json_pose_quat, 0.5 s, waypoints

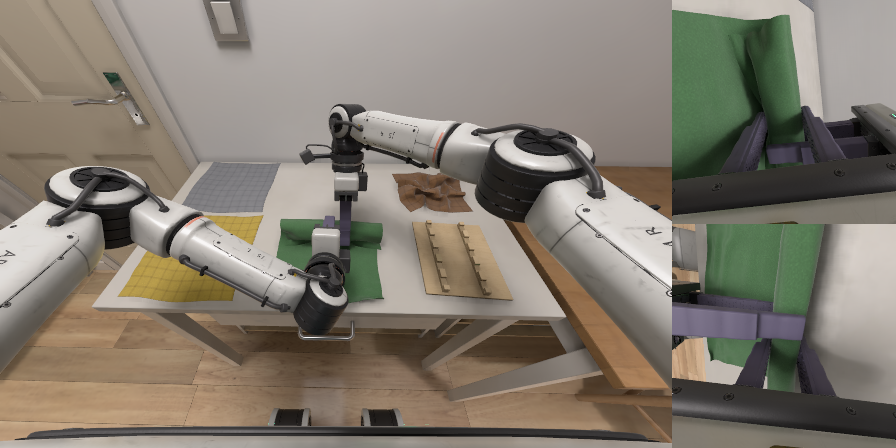R 498 -21 829, -35 0 -94, 94 -4 -35, 33. L 503 17 842, 89 -2 -45, 45 -4 89, 50. Base. Head 0 48. Camera 149 0 1262, 67 0 -74, 0 -100 0
{"right": {"position": [0.498, -0.021, 0.829], "rotation": [0.123, -0.712, -0.680, 0.125], "gripper": 0.033}, "left": {"position": [0.503, 0.017, 0.842], "rotation": [0.368, 0.616, 0.588, 0.372], "gripper": 0.050}, "base": [0.000, 0.000, 0.000], "head": [0.002, 0.839]}

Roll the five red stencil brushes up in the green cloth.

{"right": {"position": [0.499, -0.021, 0.831], "rotation": [0.123, -0.713, -0.679, 0.125], "gripper": 0.030}, "left": {"position": [0.502, 0.017, 0.844], "gripper": 0.065}}
